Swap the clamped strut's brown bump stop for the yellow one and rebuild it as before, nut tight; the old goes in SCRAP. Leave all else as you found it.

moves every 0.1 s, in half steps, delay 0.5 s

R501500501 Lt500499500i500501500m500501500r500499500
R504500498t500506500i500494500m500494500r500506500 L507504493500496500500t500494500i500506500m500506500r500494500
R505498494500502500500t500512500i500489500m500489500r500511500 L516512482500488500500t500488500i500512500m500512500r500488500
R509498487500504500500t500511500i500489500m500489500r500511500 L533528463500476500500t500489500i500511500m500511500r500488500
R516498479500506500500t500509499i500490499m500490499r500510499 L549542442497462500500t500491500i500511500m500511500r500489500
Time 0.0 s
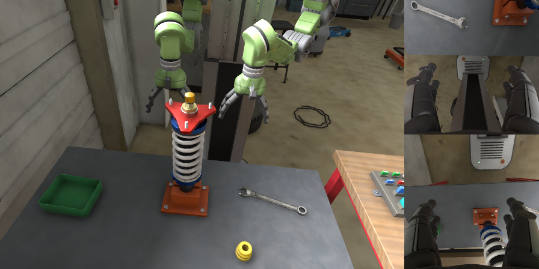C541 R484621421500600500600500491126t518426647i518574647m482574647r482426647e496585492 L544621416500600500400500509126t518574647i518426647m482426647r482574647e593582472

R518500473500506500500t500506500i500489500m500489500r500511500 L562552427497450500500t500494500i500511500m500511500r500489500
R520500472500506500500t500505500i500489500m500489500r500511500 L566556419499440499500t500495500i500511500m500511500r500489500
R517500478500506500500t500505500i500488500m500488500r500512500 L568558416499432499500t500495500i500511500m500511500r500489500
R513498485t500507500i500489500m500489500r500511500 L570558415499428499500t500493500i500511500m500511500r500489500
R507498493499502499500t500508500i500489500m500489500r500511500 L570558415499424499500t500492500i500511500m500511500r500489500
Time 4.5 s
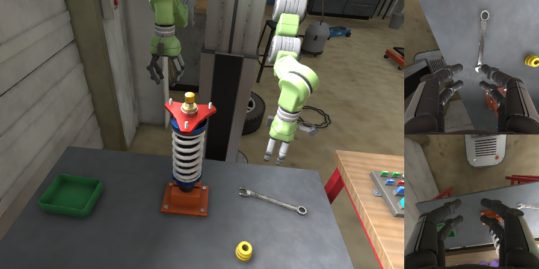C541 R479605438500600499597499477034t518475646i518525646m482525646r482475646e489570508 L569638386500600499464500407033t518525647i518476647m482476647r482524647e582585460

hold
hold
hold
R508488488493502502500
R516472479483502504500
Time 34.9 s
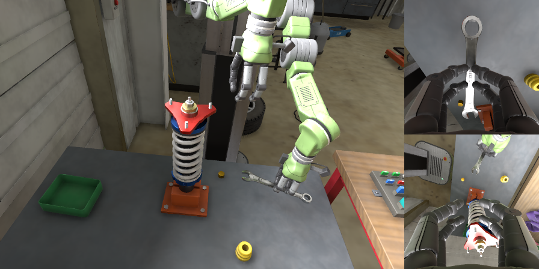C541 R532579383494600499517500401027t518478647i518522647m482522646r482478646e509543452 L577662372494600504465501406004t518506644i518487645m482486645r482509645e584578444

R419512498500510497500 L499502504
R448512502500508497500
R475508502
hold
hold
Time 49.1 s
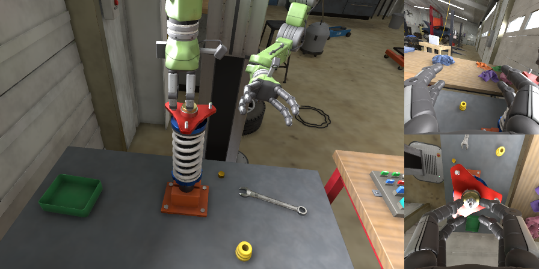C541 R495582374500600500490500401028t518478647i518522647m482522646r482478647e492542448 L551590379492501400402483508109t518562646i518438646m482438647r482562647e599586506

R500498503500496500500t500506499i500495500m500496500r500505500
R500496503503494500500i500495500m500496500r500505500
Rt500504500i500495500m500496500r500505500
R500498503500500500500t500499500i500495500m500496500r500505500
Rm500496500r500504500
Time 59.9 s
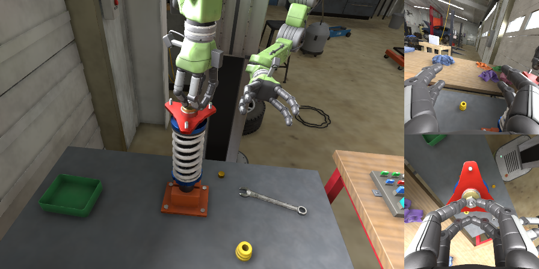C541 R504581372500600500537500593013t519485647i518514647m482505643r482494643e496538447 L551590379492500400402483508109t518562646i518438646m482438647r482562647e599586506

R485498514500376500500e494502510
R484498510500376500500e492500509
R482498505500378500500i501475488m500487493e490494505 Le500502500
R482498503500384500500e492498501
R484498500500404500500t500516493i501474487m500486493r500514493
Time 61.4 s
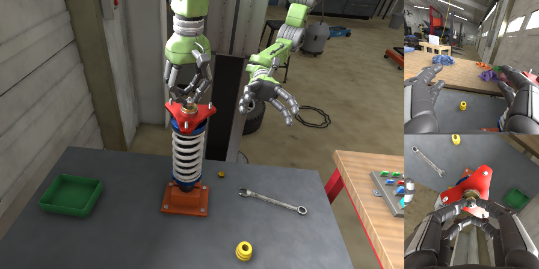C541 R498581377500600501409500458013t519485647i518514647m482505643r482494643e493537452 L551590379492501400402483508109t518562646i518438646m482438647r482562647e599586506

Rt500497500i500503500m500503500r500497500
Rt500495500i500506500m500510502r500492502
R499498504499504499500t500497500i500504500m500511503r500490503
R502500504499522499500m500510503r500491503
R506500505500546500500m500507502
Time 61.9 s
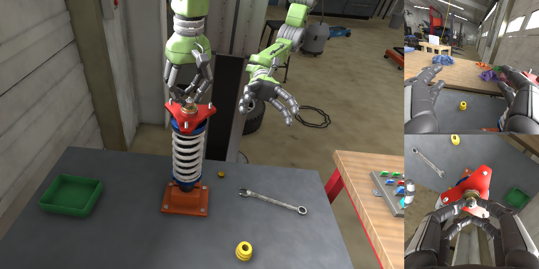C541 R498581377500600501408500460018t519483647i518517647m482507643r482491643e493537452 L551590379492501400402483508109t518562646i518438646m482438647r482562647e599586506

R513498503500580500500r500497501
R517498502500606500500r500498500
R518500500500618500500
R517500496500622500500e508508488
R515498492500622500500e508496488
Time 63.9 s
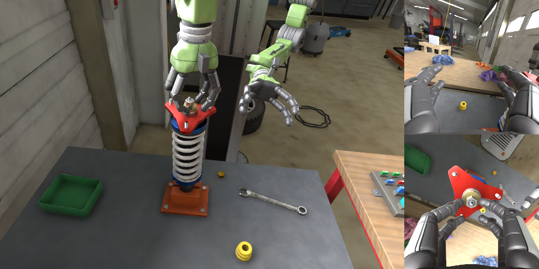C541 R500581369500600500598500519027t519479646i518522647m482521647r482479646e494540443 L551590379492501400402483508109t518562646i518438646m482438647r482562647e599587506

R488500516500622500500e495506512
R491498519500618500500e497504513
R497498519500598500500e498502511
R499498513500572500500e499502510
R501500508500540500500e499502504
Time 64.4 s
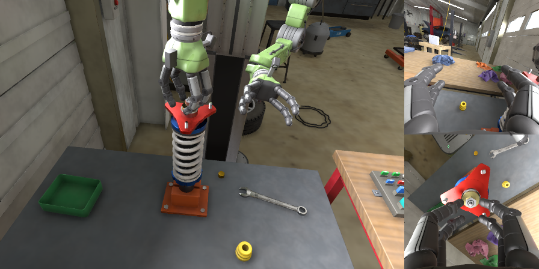C541 R496581370500600500562500422027t519479646i518522647m482521647r482479646e492540444 L551590379492501400402483508109t518562646i518438646m482438647r482562647e599586506

hold
R500498503
hold
hold
hold
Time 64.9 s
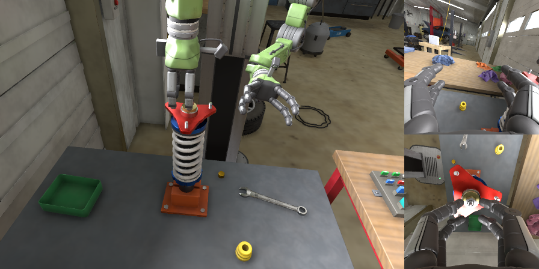C541 R495581373500600500493500400027t519479646i518522647m482521647r482479646e492541447 L551590379492500400402483508109t518562646i518438646m482438647r482562647e599586506

R500498503500498500500t500504500i500495500m500495500r500505500
R499498504499496499500
Rt500504500i500495500m500495500
Rt500504500i500495500m500495500r500505500
Rt500504500i500495500m500496500r500504500
Rt500501500i500498499m500498499r500501500
Rt500506497i500489495m500491496r500508496
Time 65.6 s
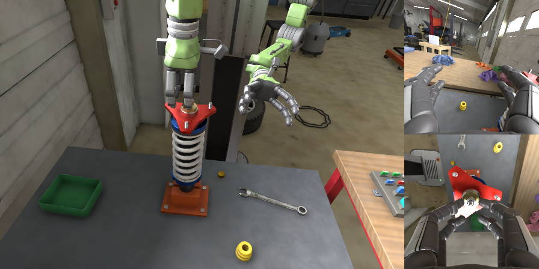C541 R495581374500600500492500400021t519481646i518519647m482518647r482482646e492541447 L551590379492501400402483508109t518562646i518438646m482438647r482562647e599586506

R499498501500496500500t500513494i500480491m500482492r500517492
R500498497500478500500t500517492i500475488m500479489r500521489
R501498496499454501500i500476489m500485492r500515493
R502496491499424501500t499518493i500476489m500485493r500515493
R505496488500398500500t499517493
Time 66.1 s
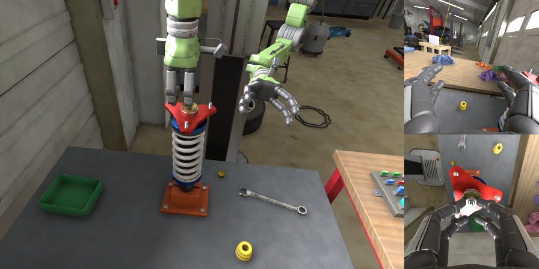C541 R495581374500600500492500400017t519483647i518516647m482513646r482486646e492541448 L551590379492501400402483508109t518562646i518438646m482438647r482562647e599586506

R508498488500384500500e502486486
R511498488500382500500e505494486
R514498491499382499500e506496487
R515498495499382499500e506496490
R517498499500382500500e508498494
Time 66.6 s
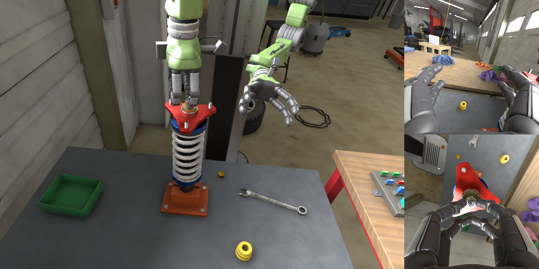C541 R495581372500600500532500405014t519485646i518514646m482505643r482494643e492539447 L551590379492501400402483508109t518562646i518438646m482438647r482562647e599586506

R517498502500382500500e508498497
R516498506500384500500e507500501
R516498509499384499500e507502504
R513498512499382499500e506504505
R511498515500382500500e505502510
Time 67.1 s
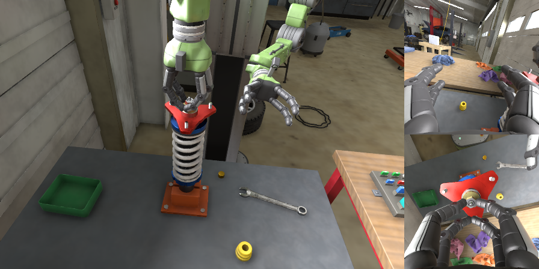C541 R499581369500600500600500491014t519485646i518515646m482505643r482494643e494537444 L551590379492501400402483508109t518562646i518438646m482438647r482562647e599586506

R508498518499382501500e504502511
R505498518500382500500e502502513
R501498520500382500500e499506513
R498498520500382500500e499506513
R494498519500382500500e498502514
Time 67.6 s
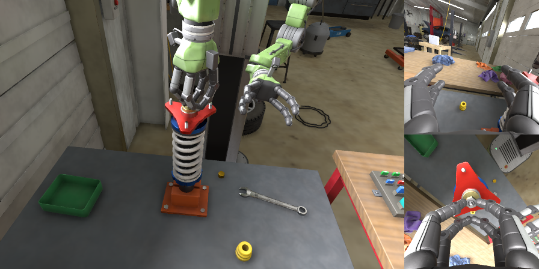C541 R503581370501600500566499575014t518485646i518515646m482505643r482494643e495537445 L551590379492500400402483508109t518562646i518438646m482438647r482562647e599586506

R491498519500382500500e495500514
R488500516500382500500e494502513
R487500512500386500500e495504509
R486498509500406500500e495500506
R489498506500430500500e495500503
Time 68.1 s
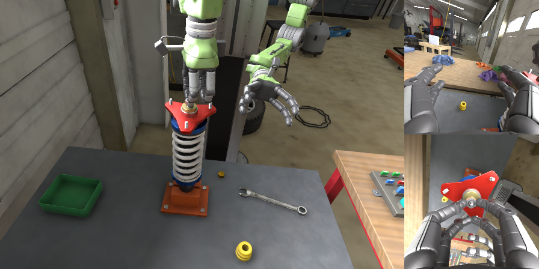C541 R503581375500600500458500591013t518485646i518515647m482505643r482494643e495538449 L551590379492500400402483508109t518562646i518438646m482438647r482562647e599586506

R495494503500462500500e499500499
R497490503
R500482503500498500500
R500476503
R500474503
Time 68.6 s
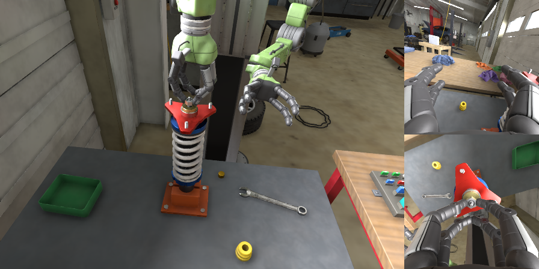C541 R501581378500600500405500530013t518485646i518515646m482505643r482494643e494539452 L551590379492500400402483508109t518562646i518438646m482438647r482562647e599586506

R499476504t501516493i499475488m500485492
R500480503e500496494
R500486503e501502493
hold
R499496501
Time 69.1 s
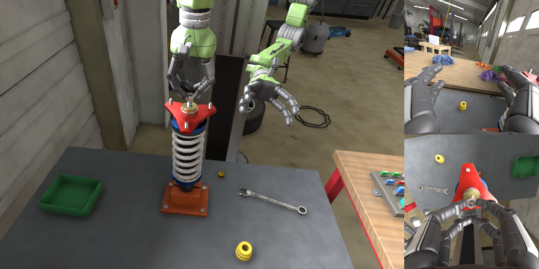C541 R500577378500600500402500519013t518485646i518515646m482505643r482494643e494537452 L551590379492501400402483508109t518562646i518438646m482438647r482562647e599586506

hold
hold
R483494498500508500500
R463490491499516501500
R431486482496532502500
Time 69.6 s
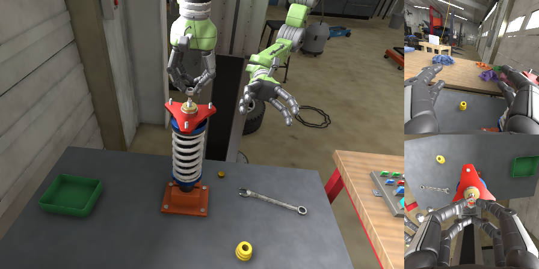C541 R500574378500600500402500519013t519485646i518515646m482505643r482494643e494535451 L551590379492501400402483508109t518562646i518438646m482438647r482562647e599586506

R408488475496548502500
R394500475496564502500
R395516480496572502500e456514480
R407540490496578502500e462530488 Le499500499
R426558499497580503500e469544496 Le499498499
R444578509497580503500
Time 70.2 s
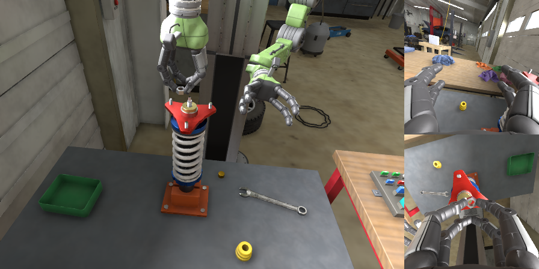C541 R493572375499600499405499530013t519485646i518515646m482505643r482494643e491535449 L551590379492501400402482508109t518562646i518438646m482438647r482562647e599586506

R457588515497580503500
R467598522499582501500
R475604523500582500500
R482610527500582500500
R488614529500580500500
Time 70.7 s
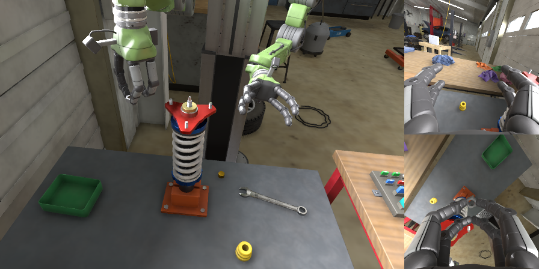C541 R468579371497600498442500581013t519485646i518515646m482505643r482494643e481540445 L550590379492501400402483508109t518562646i518438646m482438647r482562647e599586506

R493618532500580500500
R498618533500580500500
R501618533499580501500
R502620534497578500500
R505622537496574499500
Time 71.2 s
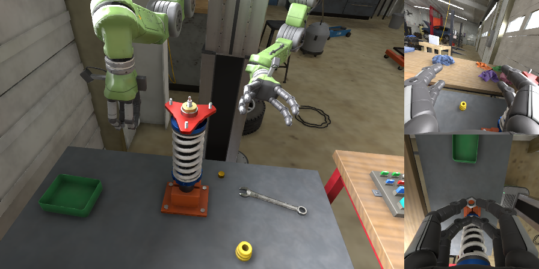C541 R460605375496600501511500599013t519485646i518515646m482505643r482494643e478561449 L551590379492501400402483508109t518562646i518438646m482438647r482562647e599586506

R508620536497572497500
R509618535496570499500
R509614532496564499500
R509606526496552499500
R507592519496538499500
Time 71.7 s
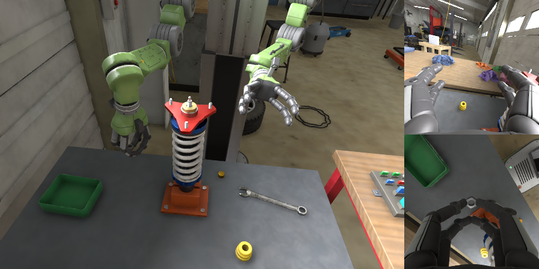C541 R459640384497600503577500563013t519485646i518515646m482505643r482494643e478581459 L551590379492501400402483508109t518562646i518438646m482438647r482562647e599586506

R504572511497522500500
R502550504497510500500
R501528501
R502514504
R500502500
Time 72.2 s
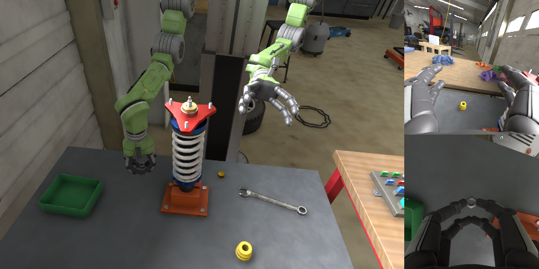C541 R461669392500600501599499514013t519485646i518515646m482505643r482494643e479588464 L551590379492501400402483508109t518562646i518438646m482438647r482562647e599586506

hold
hold
hold
Rt500508497i500487495m500492496r500508497
Rt500501500i500499500m500499500r500501500
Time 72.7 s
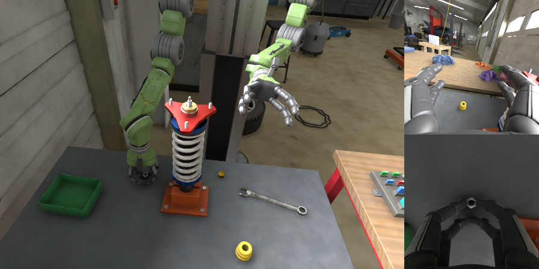C541 R462680393501600500600499507013t519485646i518515646m482505643r482494643e479588462 L550590379492501400402483508109t518562646i518438646m482438647r482562647e599586506

Rt500499500i500501500m500501500r500499500
Rt500499500i500502500m500501500r500499500
Rt500498499m500502499r500498499
Rt500498500i500502500m500502500r500498500
Rt500492500i500509500m500513502r500488502
Rt500487500i500514499m500520502r500481502
Rt500483500i500520499m500525502r500477502
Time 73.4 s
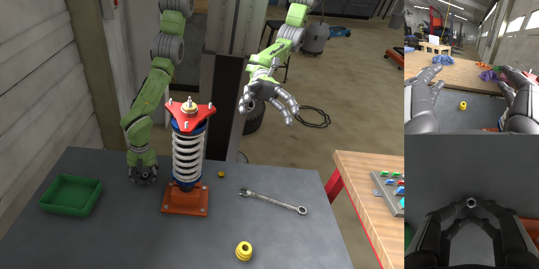C541 R462679393500600500600500507017t519483647i518516647m482506644r482492644e479587462 L551590379492501400402483508109t518562646i518438646m482438647r482562647e599586506

Rt500482500i500519500m500523501r500477501
Rt500489500i500512500m500516501
hold
Ri500501500m500504500
hold
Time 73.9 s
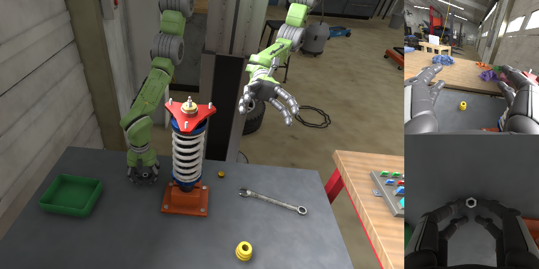C541 R462680393500600500600500507038t519473647i518526646m482521646r482479645e479587462 L551590379492501400402483508109t518562646i518438646m482438647r482562647e599586506

hold
hold
hold
hold
hold
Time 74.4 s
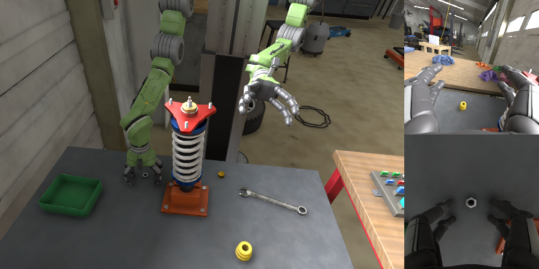C541 R462680393500600500600500507066t519459647i518541646m482541647r482460646e479587462 L551590379492501400402483508109t518562646i518438646m482438647r482562647e599586506

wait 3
R500492503
R500480503
R499462501499502501500
R493440499496502502500
R481420497490506499500
R466406494483512498500
R451398492476518500500
R441396488472520502500
R437394487470522503500
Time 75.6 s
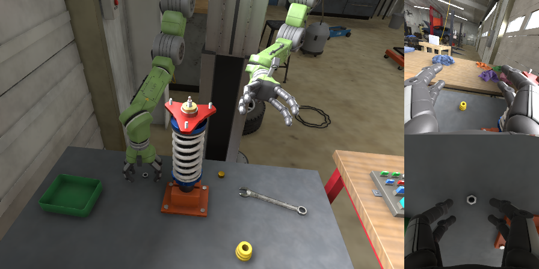C541 R461674393500600499600500506066t519459647i518541646m482541647r482460646e479588464 L550590379492501400402483508109t518562646i518438646m482438647r482562647e599586506

R435394486470522503500
R435394486470522503500
R437394487469522505500
R438392485471522506500
R440394487472520507500
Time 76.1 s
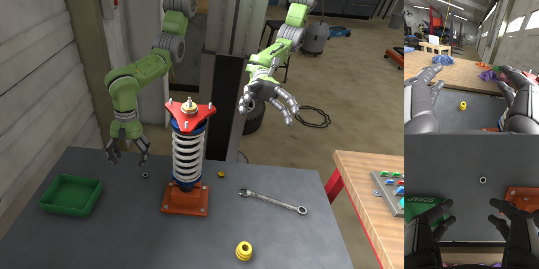C541 R448647389497597478600501491066t519459647i518541646m482541647r482460646e478591475 L550590379492500400402483508109t518562646i518438646m482438647r482562647e599586506

R440392487475520507500
R440392487476518509500
R441394485479516508500
R445400486483514507500
R454414489488512505500
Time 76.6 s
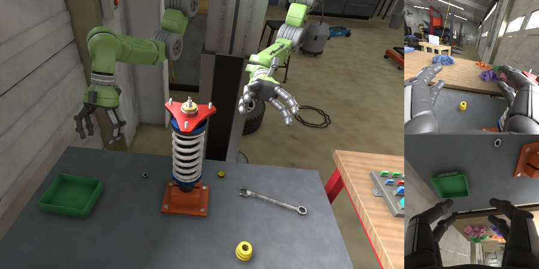C541 R432619385487588454596500472066t519459647i518541646m482541647r482460646e475590477 L550590379492500400402483508109t518562646i518438646m482438647r482562647e599586506

R466438494493508505500
R481464497496504504500
R494482500
hold
hold
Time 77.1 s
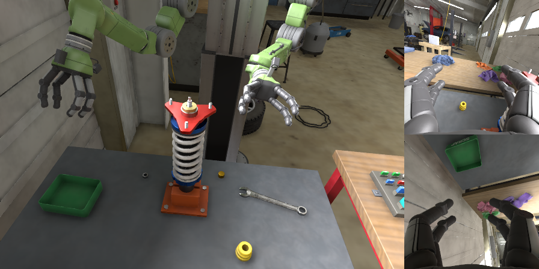C541 R417593381475578443591500459066t519459647i518541646m482541647r482460646e468584472 L550590379492501400402483508109t518562646i518438646m482438647r482562647e599586506

hold
hold
hold
R503500500
hold
hold
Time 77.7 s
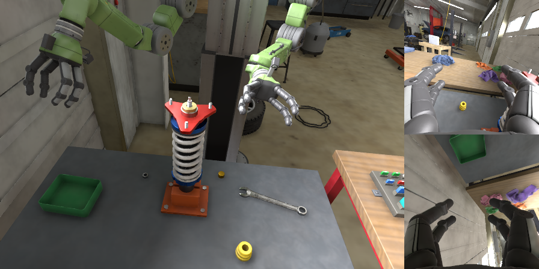C541 R414588380472577442591501458066t519459647i518541646m482541647r482460646e467583470 L550590379492501400402483508109t518562646i518438646m482438647r482562647e599586506

hold
R501500501 L501500501
R501508501 L501508501e500512500
R501518501 L501520501e500524500
R503530503e500530500 L501530501e500536500
R501538501e501538501 L501538501e500542500
R501548501e500548500 L502548504e500550500
R500554503e500554503 L502558504e500554500
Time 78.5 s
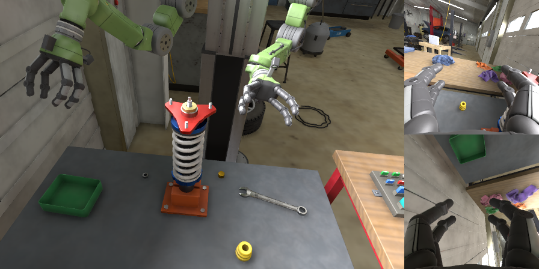C541 R414589380472577442591501458066t519459647i518541646m482541647r482460646e467583470 L550591379492501400402483508109t518562646i518438646m482438647r482562647e599587506

R500558503e502554504 L501560501e499554499
R503556503e502552504 L501556501e499552499
R501548501e500548500 L501548501e500548500
R501544501e499546499 L501544501e500546500
R501542501e499546499 L501544501e500546500
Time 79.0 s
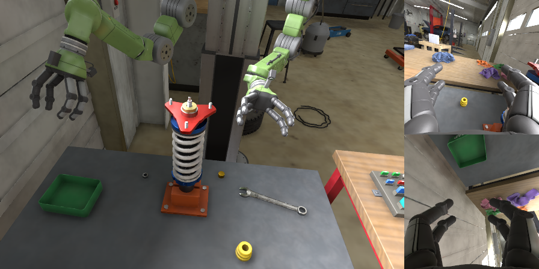C541 R414601380472577442591501458066t519459647i518541646m482541647r482460646e467594470 L550602379492501400402483508109t518562646i518438646m482438647r482562647e599598506

R501544501e500546500 L500546503e500546500
R501544501e500546500 L500544503e500546500
R500544503e500546500 L501544501e500546500
R502542504e500546500 L501544501e500546500
R501542501e499546499 L501542501e500546500
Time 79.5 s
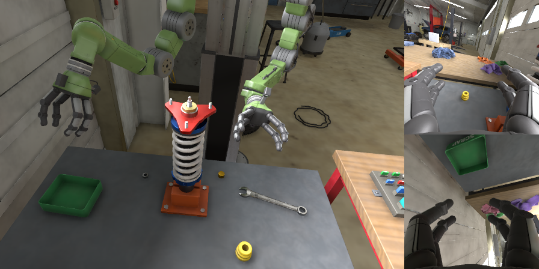C541 R414613380472577442591501458066t519459647i518541646m482541647r482460646e467605471 L551615379492501400402483508109t518562646i518438646m482438647r482562647e599609506

R501542501e499546499 L501544501e500546500
R501544501e499546499 L501544501e500546500
R501544501e500546500 L501546501e500546500
R501542501e500546500 L500542503e500546500
R501542501e500546500 L500542503e500546500
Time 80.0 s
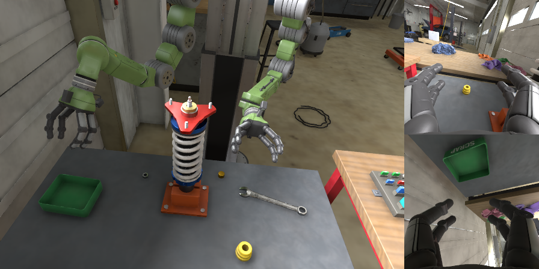C541 R414626380472577442591501458066t519459647i518541646m482541647r482460646e467619471 L550628379492501400402483508109t518562646i518438646m482438647r482562647e599623506

R500538503e499544499 L501538501e500544500
R501530501e497538497 L501532501e499540501
R501518501e497526497 L501520501e500526500
R501508501
hold
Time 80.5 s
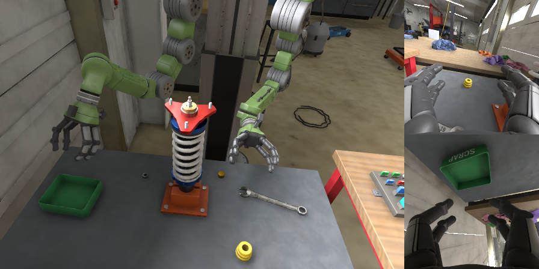C541 R414638380472577442591501458066t519459647i518541646m482541647r482460646e467631471 L550639379492501400402483508109t518562646i518438646m482438647r482562647e599635506

hold
hold
hold
L488494511t500499501i500503501m500502501r500498501
L470484522t500493502i500512502m500511502r500489502
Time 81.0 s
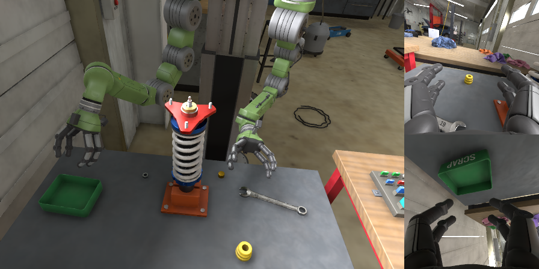C541 R414643380472577442591501458066t519459647i518541646m482541647r482460646e467636470 L550644379492500400402483508109t518562646i518438646m482438647r482562647e599641506

L444468536499502501500t500498501i500504501m500504501r500497501
L423456544t500492501i500512501m500512501r500489501
L407448548t500503499i500494499m500495499r500505499
L400446547
R501498501 L397446545r500508498
L395444541
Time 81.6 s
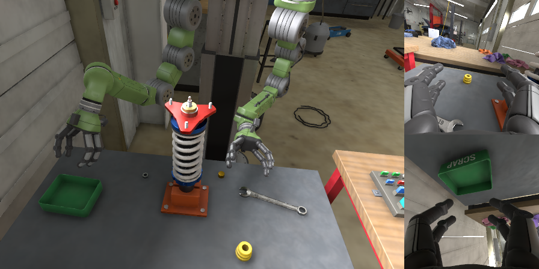C541 R414643380472577442591501458066t519459647i518541646m482541647r482460646e467636470 L548643381492501400402483508104t518560647i518441647m482440648r482559648e600640505

L397446532m500499499
L404450522
L427462510
L454476504
L480486501
